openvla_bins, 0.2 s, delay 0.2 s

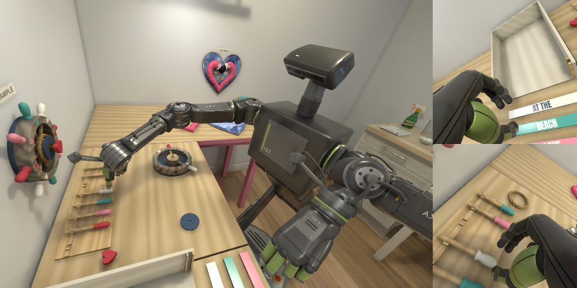R -394 138 710, -31 83 46, -35 -55 76, 29, tips 15 25 125, 24 68 126, 6 68 125, -10 40 66, -21 39 59. L 121 233 385, -15 84 52, 80 -20 56, 28, tips 15 -25 124, 23 -69 125, 6 -68 125, -10 -40 66, -21 -39 60. Base. Camera 609, 15 -84 -52

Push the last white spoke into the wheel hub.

127 129 129 128 128 128 76 128 128 128 128 128 128 128 128 128 128 128 128 128 128 128 128 128 128 128 128 128 75 128 128 128 128 128 128 128 128 128 128 128 128 128 128 128 128 128 128
